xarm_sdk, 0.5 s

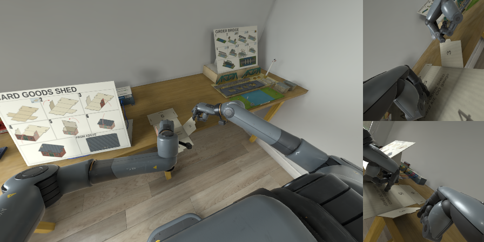R 549 -270 42, 26 37 -89, 77 48 42, 0, tips 23 44 81, 23 46 124, 6 44 75, -13 40 66. L 524 -103 17, 39 9 -92, -88 33 -34, 0, tips 24 -44 81, 24 -48 124, 6 -44 75, -13 -40 67. Base. Head -21 46. Camera 124 -29 520, 65 -25 -72, -36 -93 0
right.set_servo_cartesian([548.7, -269.6, 42.0, 154.6, -9.1, 126.0])
right.set_gripper_position(0)
right.move_thumb(23.2, 44.0, 80.5)
right.move_index(23.4, 46.4, 123.6)
right.move_middle(5.6, 43.7, 74.9)
right.move_ring(-13.1, 40.5, 66.5)
left.set_servo_cartesian([524.2, -103.0, 16.8, -159.8, 12.0, -106.1])
left.set_gripper_position(0)
left.move_thumb(23.8, -44.3, 80.6)
left.move_index(23.5, -47.6, 123.8)
left.move_middle(5.6, -43.9, 74.8)
left.move_ring(-13.1, -40.4, 66.7)
base.move(0.0, 0.0, 0.0)
head.move(-21.1, 46.0)

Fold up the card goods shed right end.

right.set_servo_cartesian([542.6, -218.2, 54.4, 154.8, -9.2, 126.1])
right.move_thumb(23.2, 44.6, 80.6)
right.move_index(23.6, 46.9, 124.0)
right.move_middle(5.6, 44.3, 75.3)
right.move_ring(-13.0, 39.8, 66.8)
left.set_servo_cartesian([523.3, -102.7, 11.6, -160.3, 12.0, -106.4])
left.move_thumb(23.8, -43.8, 79.9)
left.move_index(23.5, -45.1, 122.9)
left.move_middle(5.6, -43.7, 74.6)
left.move_ring(-13.1, -40.1, 66.8)
head.move(-20.9, 46.0)
